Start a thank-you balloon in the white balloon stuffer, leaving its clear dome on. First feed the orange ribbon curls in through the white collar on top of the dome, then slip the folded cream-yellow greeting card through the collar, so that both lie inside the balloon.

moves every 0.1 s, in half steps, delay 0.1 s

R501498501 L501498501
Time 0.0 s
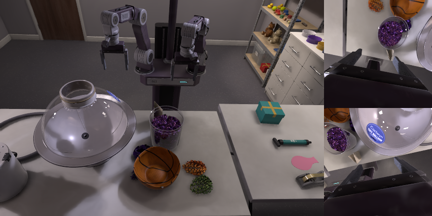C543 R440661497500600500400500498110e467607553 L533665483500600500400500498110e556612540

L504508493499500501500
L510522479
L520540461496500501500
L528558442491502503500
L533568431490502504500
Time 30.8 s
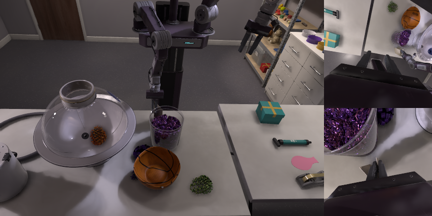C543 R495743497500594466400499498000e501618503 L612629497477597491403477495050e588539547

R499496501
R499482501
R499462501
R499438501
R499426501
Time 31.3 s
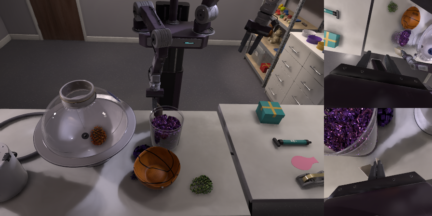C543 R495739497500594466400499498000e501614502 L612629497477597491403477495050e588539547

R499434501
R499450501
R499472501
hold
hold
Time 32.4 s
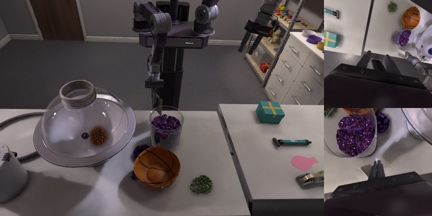C543 R492720496500595468400500499000e498595501 L612629497477597491403477495050e589539547

R445412481511512500500
R448408475510514499500
R449406471509514497500
R452404468506512497500
R454406464504512496500
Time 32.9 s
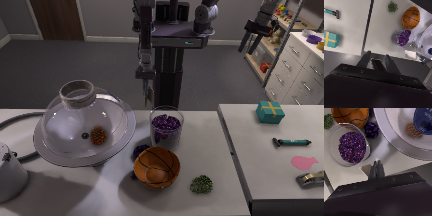C543 R479697490498597477401501510000e480567507 L612629497477597491403477495050e589539547

R455410463501514496500
R459426467500512497500
R468442476500508497500
R471452478500506497500
R468448476499506499500
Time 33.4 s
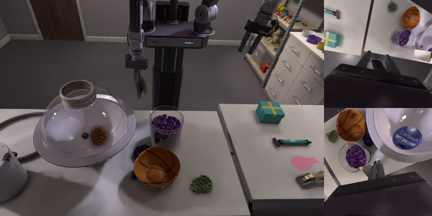C543 R469675480499598479402504520000e471551521 L612629497477597491403477495050e589539547

R459432470497510497500
R451416464496512499500
R445410461496512499500
R443410461497512500500
R443412461496512501500
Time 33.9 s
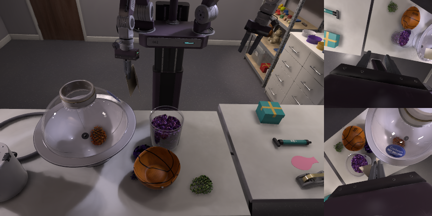C543 R458656471500597477405507529000e467544530 L612629497477597491403477495050e589539547

R440414461493512501500
R435414462493512501500
R433416462494512503500
R428422464494512503500
R421430462494512503500
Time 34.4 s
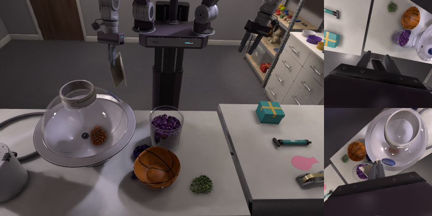C543 R441633460497596473408508539000e463542534 L612629497477597491403477495050e589539547

R413440462493512504500
R404452462493512507500
R396468462493514510500
R392486463494514511500
R394502466496514513500
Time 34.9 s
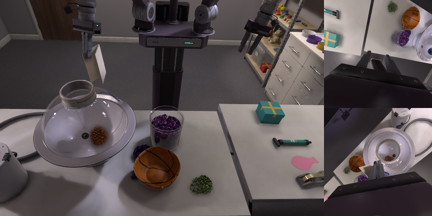C543 R418618449490594468413507549000e454549527 L612629497477597491403477495050e589539547

R403512472496514513500
R424514479494510511500
R449512488494506508500
R477506494
hold
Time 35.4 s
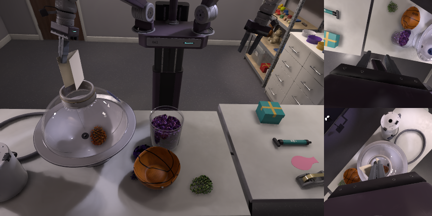C543 R395621442479592467418502557000e444562519 L611629496478597491403477495050e588539547

R501498501
hold
hold
R500518500
R500542500
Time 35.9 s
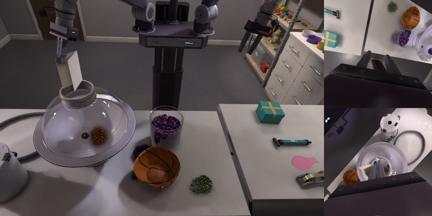C543 R395621441478591466418501557000e444563519 L612629497478597491403477495050e588539547

R499562501
R499572501
R500578500
R500582500
R500582500
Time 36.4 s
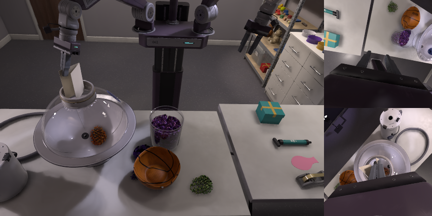C543 R394638441478591466418501557000e443565517 L612629497478597491403477495050e588539547

R500582500
R499580499
R499580499
R500580500
R500578500
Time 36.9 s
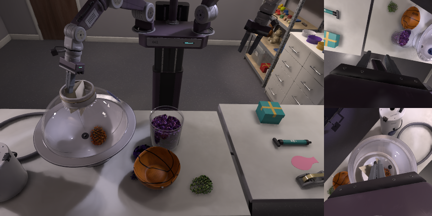C543 R394661440478592466418501557000e440574513 L612629497478597491403477495050e588539547

R500564500
R499548501499500501520
R500524503
R501506504
hold
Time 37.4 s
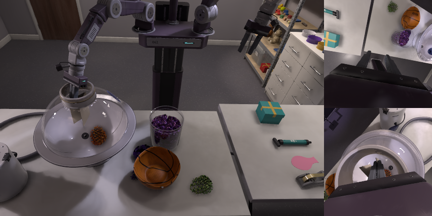C543 R394677439478591466418501557015e438583510 L611629497478597491403477495050e588539547

hold
R501498501
hold
hold
hold
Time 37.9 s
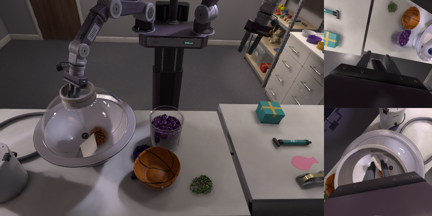C543 R394677439478591466418501557020e438583510 L612629497478597491403477495050e588539547

hold
hold
R501496504
hold
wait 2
R503480503
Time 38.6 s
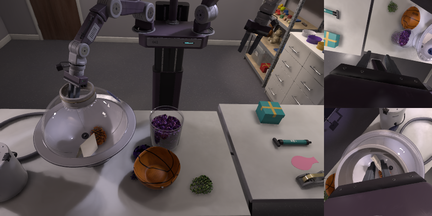C543 R394676440477591466418501557020e439583510 L612629497478597491403477495050e588539547

R504460504
R504436507
R506416509
R507404510
R508402511501500499509
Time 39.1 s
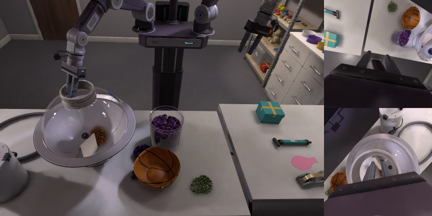C543 R395661441477591465418501557020e440574513 L612629497478597491403477495050e588539547

R515408524
R526420541500500500526
R540444561
R551466578501500499516
R554476581
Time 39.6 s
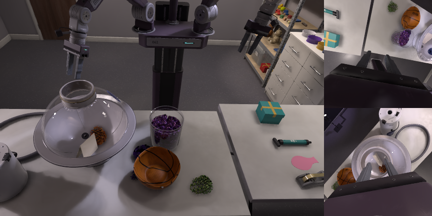C543 R401641451477591465418501557060e447556523 L612629497478597491403477495050e588539547

R550480577503500500508
R539486560
R528492543
R515496521
hold
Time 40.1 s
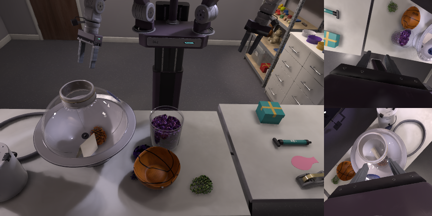C543 R411637467477591466418500557070e455543536 L612629497478597491403477495050e589539547

hold
hold
hold
hold
hold
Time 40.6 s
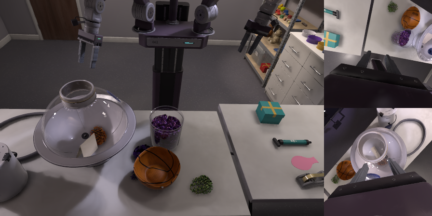C543 R411637467477591466418500557070e456542537 L612629497478597491403477495050e588539547

hold
hold
hold
hold
hold
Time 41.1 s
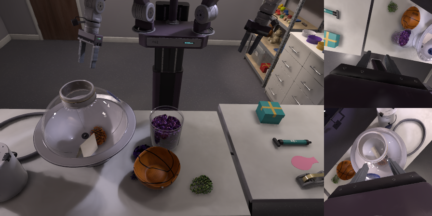C543 R411637467477591466418500557070e455542537 L612629497478597491403477495050e588539547

done
